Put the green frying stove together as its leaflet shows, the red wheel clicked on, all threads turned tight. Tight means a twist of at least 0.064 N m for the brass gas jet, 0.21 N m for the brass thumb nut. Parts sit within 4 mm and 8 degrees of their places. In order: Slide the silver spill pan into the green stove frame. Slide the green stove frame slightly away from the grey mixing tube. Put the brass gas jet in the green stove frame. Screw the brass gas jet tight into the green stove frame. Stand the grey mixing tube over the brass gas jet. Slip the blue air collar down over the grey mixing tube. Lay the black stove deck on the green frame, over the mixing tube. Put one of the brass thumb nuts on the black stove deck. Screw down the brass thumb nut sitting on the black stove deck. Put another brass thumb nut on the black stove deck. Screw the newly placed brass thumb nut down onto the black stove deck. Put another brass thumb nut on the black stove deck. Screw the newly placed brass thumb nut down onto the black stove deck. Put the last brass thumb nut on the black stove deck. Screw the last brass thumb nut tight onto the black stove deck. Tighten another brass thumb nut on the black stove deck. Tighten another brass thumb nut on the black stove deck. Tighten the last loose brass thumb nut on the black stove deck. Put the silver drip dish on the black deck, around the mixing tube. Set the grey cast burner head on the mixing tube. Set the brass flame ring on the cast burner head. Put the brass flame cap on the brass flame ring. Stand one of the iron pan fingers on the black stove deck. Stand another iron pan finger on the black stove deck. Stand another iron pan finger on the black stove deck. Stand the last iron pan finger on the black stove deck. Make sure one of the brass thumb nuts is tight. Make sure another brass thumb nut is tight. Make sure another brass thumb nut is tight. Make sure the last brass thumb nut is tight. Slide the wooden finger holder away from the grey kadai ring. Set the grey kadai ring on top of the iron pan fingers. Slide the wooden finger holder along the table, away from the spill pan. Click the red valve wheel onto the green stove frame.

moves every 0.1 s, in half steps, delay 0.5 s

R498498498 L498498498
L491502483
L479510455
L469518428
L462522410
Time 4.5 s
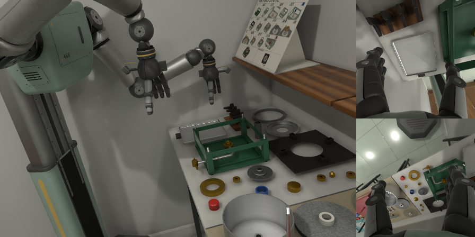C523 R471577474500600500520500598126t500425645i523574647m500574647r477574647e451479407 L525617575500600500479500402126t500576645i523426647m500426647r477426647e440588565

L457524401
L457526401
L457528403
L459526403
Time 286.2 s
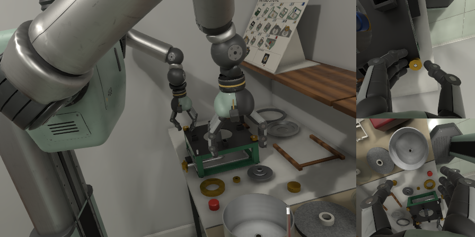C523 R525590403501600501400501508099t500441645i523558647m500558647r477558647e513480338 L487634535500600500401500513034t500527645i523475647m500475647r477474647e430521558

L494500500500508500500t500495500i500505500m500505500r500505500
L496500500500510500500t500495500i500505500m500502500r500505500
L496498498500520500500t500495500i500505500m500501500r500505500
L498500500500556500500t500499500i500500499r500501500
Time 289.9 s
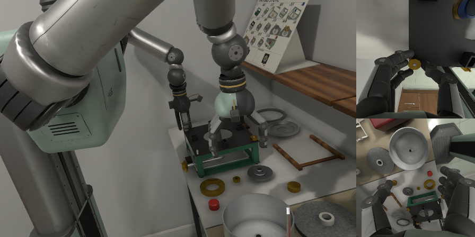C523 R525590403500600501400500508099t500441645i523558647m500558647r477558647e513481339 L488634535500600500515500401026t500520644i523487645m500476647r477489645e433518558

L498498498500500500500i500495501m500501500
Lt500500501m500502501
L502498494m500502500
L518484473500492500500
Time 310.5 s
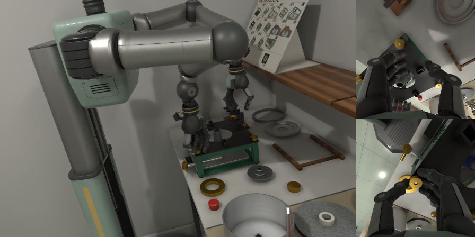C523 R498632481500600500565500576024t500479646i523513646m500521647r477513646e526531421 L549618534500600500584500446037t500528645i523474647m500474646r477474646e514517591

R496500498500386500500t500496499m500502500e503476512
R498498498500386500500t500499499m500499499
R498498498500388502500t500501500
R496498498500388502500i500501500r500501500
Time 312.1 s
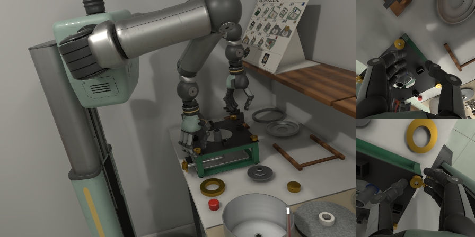C523 R498632481500600500436500423034t500473645i523525647m500525646r477525647e525512432 L549619534500600500584500446037t500528645i523474647m500474646r477474646e514517591

R500498498500388500500e500494500
R498498500500388500500
R498500500502388500500e500498500
R498500498502388500500e502504494
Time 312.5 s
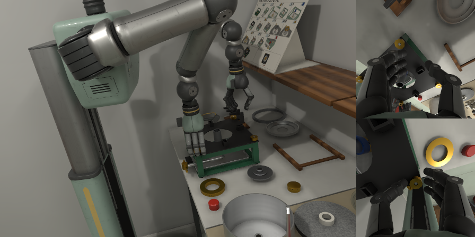C523 R498632481500600500516500401034t500473645i523525647m500525646r477525647e524506436 L549618534500600500584500446037t500528645i523474647m500474646r477474646e514518591

R496500498500388500500
R498498498500394500500
R498498498500434500500
hold
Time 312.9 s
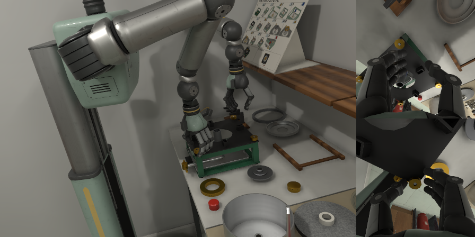C523 R498632481500600500584500446034t500473645i523525647m500525646r477525647e523505438 L550618534500600500584500446037t500528645i523474647m500474646r477474646e514517591

hold
hold
R496498498500502500500t500504500i500497500m500497500r500496500
R492498499500504500500t500505500i500495500m500494500r500495500
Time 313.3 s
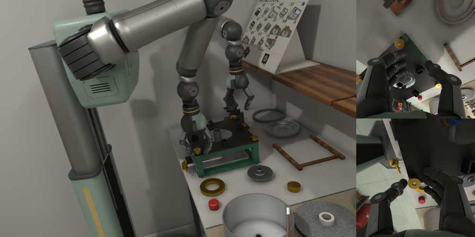C523 R498632481500600500599500514034t500473645i523525647m500525646r477525647e523503440 L549618534500600500584500446037t500528645i523474647m500474646r477474646e515517591

R492498499500506500500t500505500m500490500r500495500
R494500498500506500500t500505500i500495500m500496500r500495500
R496500498500510500500t500505500i500495500m500501500r500495500
R496500498500520500500t500505500i500495500
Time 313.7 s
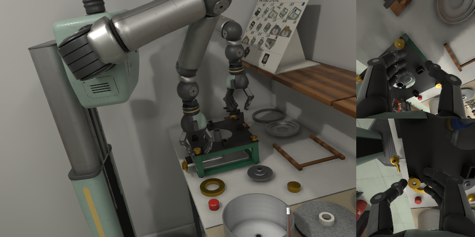C523 R498632481500600500599500515034t500474645i523525647m500525646r477525647e523503440 L550618534500600500584500446037t500528645i523474647m500474646r477474646e515517591

R496500498500556500500t500504499i500499499m500495499r500499499
R498498498500592500500t500507497i500498499m500491498r500497499
R500498498500608500500t500510496i500497498m500488497r500496498
R500500500500610500500t500509496
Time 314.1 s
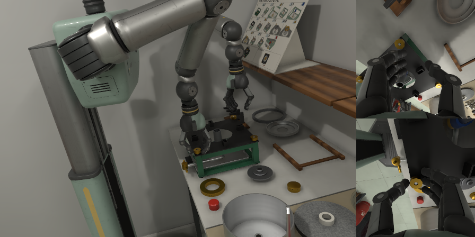C523 R497632481500600500600500509025t500479645i523519647m500521647r477519647e523503440 L550618534500600500584500446037t500528645i523474647m500474646r477474646e515517591

R498500500500610498500t500510496i500496499m500487497r500496499e505520486
R498498500500610498500
R498498500500610500500
R500500498500612500500m500486496r500498500
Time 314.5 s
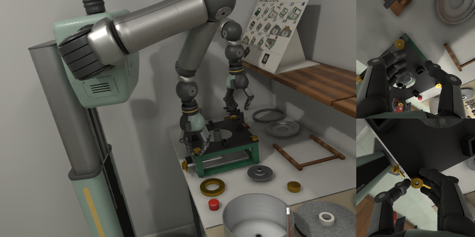C523 R497632481500600500588500452022t500482644i523516646m500522647r477515646e524508436 L550618534500600500584500446037t500528645i523474647m500474646r477474646e515517591

R498500498500610500500t500509497i500499500
R498500498500610500500e503520482
R498500498500610498500
R498500498500610498500t500508498r500501500
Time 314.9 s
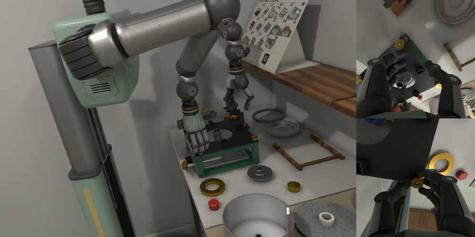C523 R498632481500600500533500406022t500483644i523513645m500522648r477512645e525511433 L549618534500600500584500446037t500528645i523474647m500474646r477474646e515517591

R496500498500610500500t500507498i500501501m500488497
R498500498500612500500
R498500498500612500500t500507498e501522486
R496500498500610498500t500506498m500490497r500501500
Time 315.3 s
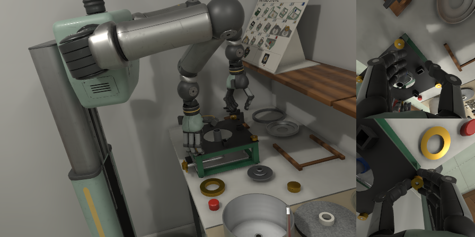C523 R498632481500600500443500418021t500483644i523512645m500522647r477510645e526518428 L550618534500600500584500446037t500528645i523474647m500474646r477474646e515517591

R496500498500610498500i500501500
R496500498500612498500t500506498m500489497
R496500498500612500500e499518486
R498500498500610500500
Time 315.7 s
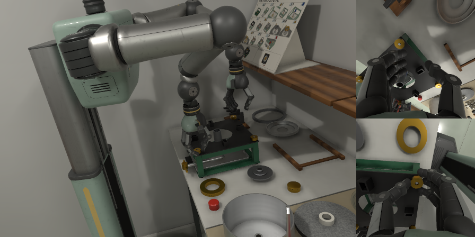C523 R498632480500600500401499488022t500482645i523513645m500521647r477511645e526523424 L550618534500600500584500446037t500528645i523474647m500474646r477474646e514517591

R498500498500610498500
R496500498500612498500e498498504
R496500498500612498500e500490506
R496500500500612500500m500489497
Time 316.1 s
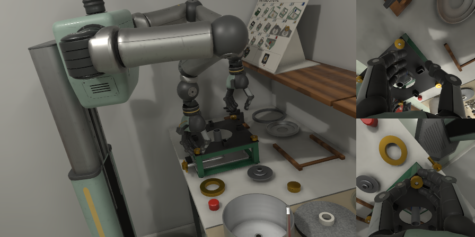C523 R498632480500600500425500566022t500481645i523513645m500521647r477512645e526528421 L549618534500600500584500446037t500528645i523474647m500474646r477474646e514517591

R496500500500610500500
R498500498500602500500e498494506
R498500498500564500500e501476512
hold
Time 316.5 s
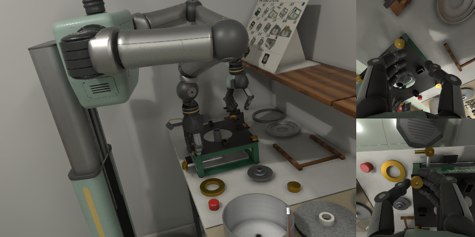C523 R497632480500600500489500599022t500481645i523514645m500521647r477512645e526530421 L549618534500600500584500446037t500528645i523474647m500474646r477474646e514517591

R498500498500504500500
Rt500504499i500501500m500491497r500502501
Rt500502499i500502500r500503501
Rm500494499r500502501
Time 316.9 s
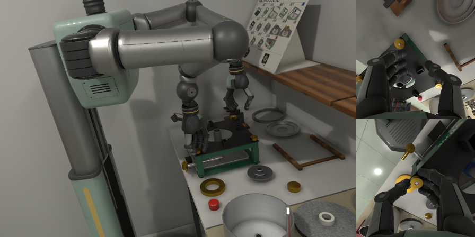C523 R497632480500600500563500577022t500481645i523514645m500521647r477512645e526529421 L550618534500600500584500446037t500528645i523474647m500474646r477474646e514517591

R498500498498498498500t500501500i500500501m500498500r500499500
R500500498498496498500t500501500i500499500m500501500
R500500500500494500500t500499500i500499500r500499499
R500500500502486500500i500500499m500501500r500501500
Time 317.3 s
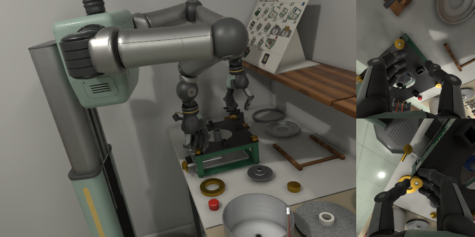C523 R497632480500600500565500576022t500481645i523514645m500521647r477513645e526529421 L549618534500600500584500446037t500528645i523474647m500474646r477474646e515517591

R500500500502450500500t500499500i500502500m500501500r500502500
R500500500500410500500t500498500i500504500m500503500r500504500e503480508
R498498500500392500500t500494500i500509501m500506500r500509501
R498498500500390502500t500493499i500509501m500505499r500509501
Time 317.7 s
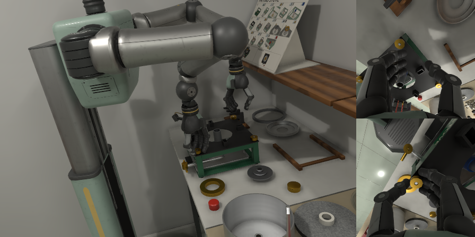C523 R497632481500600499562500578024t500480645i523514646m500522647r477513645e526529422 L549618534500600500584500446037t500528645i523474647m500474646r477474646e515517591

R496498500500388502500t500495499m500502499r500508501e501478514
R496498498500388500500t500498499m500499499
R498500496500388500500i500502500r500503500
R498500498500386502500t500501500e499474512
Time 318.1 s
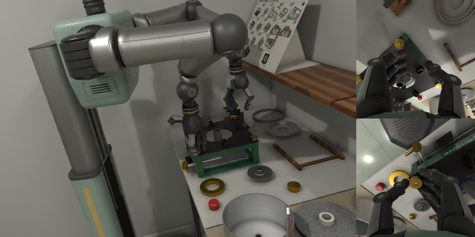C523 R498633481501600500509500600030t500477645i523518646m500524647r477516645e526525424 L549619534500600500584500446037t500528645i523474647m500474646r477474646e514518591

R498498498500388502500
R498498498502388500500
R498498498502388500500e497474512
R498498498500388500500
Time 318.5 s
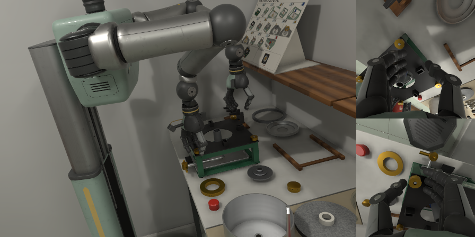C523 R497633481500600500432501573036t500473644i523524646m500526646r477524646e526521427 L549618534500600500584500446037t500528645i523474647m500474646r477474646e515517591

R498498496500388500500
R498498498500388502500e495474516
R498500498500388502500
R500498498500388500500
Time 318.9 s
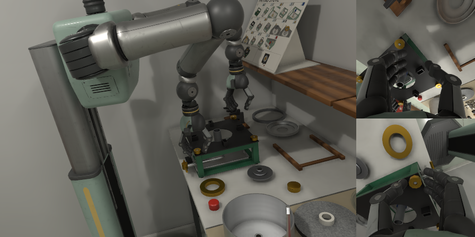C523 R497633481500600500400500496035t500473644i523525646m500526646r477525646e526515430 L549618534500600500584500446037t500528645i523474647m500474646r477474646e514517591

R498498498502388500500
R500498498502388500500e493476515
R498500498500388500500e498494504
R498498500500388500500
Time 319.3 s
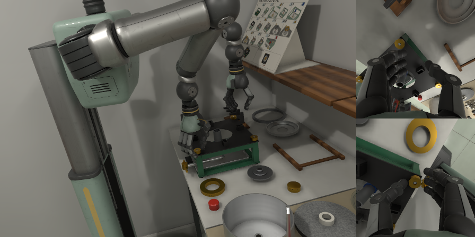C523 R497633481500600499437500422035t500473644i523525646m500526646r477525646e525509435 L549618534500600500584500446037t500528645i523474647m500474646r477474646e514517591

R500498500500388502500e500500498
R500498498500388502500e502504494
R498500498500388500500
R498500498502388500500e502504494
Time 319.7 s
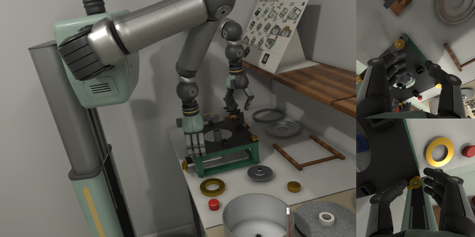C523 R498633480500600500517500402035t500473644i523525646m500526646r477525646e524506437 L549618534500600500584500446037t500528645i523474647m500474646r477474646e514518591

R498498498500388500500
R498498498500396500500
R498498500500436500500
R498500500500478500500
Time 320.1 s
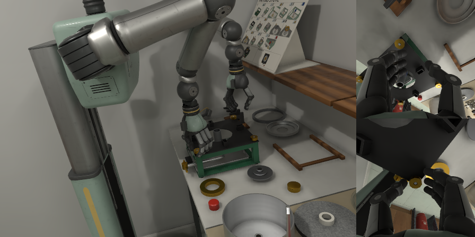C523 R498633481500600499586500449035t500473644i523525646m500526646r477525646e523505438 L550618534500600500584500446037t500528645i523474647m500474646r477474646e514517591

hold
hold
R496498496500502500500t500501500i500499500m500499500r500499500
R494498496500504500500t500504500i500496500m500495500r500496500
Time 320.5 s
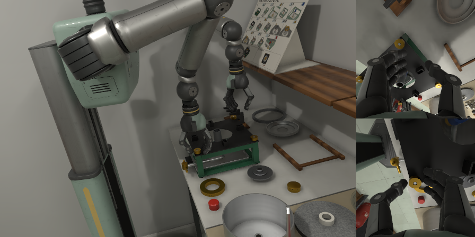C523 R498633481500600500599500516035t500473644i523525646m500526646r477525646e523504440 L549618534500600500584500446037t500528645i523474647m500474646r477474646e514517591

R494498498502506500500t500508500m500492500r500492500
R494500498502506500500t500504500i500496500m500495500r500496500
R496500498500510500500t500504500i500496500m500495500r500496500
R496498498500520500500t500504500i500496500m500501500r500496500
